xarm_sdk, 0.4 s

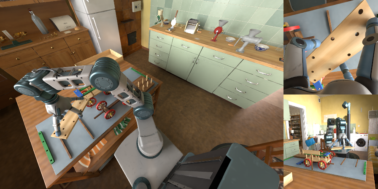R 463 267 967, 1 0 -100, 75 66 1, 80, tips 0 -49 157, 115 0 145, 0 50 158, -116 0 145. Base. Camera -2 115 1490, 47 -40 -79, -65 -76 0
arm.set_servo_cartesian([463.3, 267.3, 967.2, 179.7, 0.5, 131.4])
arm.set_gripper_position(425)
arm.move_thumb(0.0, -48.9, 157.2)
arm.move_index(115.4, 0.0, 145.2)
arm.move_middle(0.0, 50.3, 157.6)
arm.move_ring(-116.0, 0.0, 145.0)
base.move(0.0, 0.0, 0.0)

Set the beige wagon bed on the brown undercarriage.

arm.set_servo_cartesian([463.0, 160.2, 963.9, 179.8, 0.2, 105.4])
arm.set_gripper_position(344)
arm.move_thumb(0.0, -33.2, 154.0)
arm.move_index(109.4, 0.0, 149.3)
arm.move_middle(0.0, 25.8, 151.5)
arm.move_ring(-109.6, 0.0, 149.5)
